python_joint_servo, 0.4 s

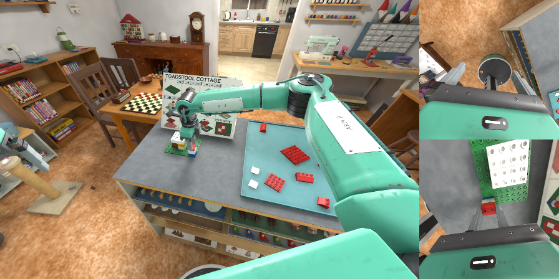R joints 97 19 -106 86 -83 76 1, 629 -44 70, 0 1 -100, 90 -44 0, 31. L joints 112 77 -88 124 108 -107 73, 416 380 264, -1 0 -100, 39 -92 0, 110. Torso joints 624. Base. Camera 136 -16 560, 71 -16 -68, -22 -98 0
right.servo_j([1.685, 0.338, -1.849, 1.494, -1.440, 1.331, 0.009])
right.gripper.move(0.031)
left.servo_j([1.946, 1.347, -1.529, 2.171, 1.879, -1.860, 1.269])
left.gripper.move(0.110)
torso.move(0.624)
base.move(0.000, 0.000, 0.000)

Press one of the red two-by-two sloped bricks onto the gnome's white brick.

right.servo_j([1.681, 0.331, -1.849, 1.486, -1.442, 1.330, 0.008])
right.gripper.move(0.000)
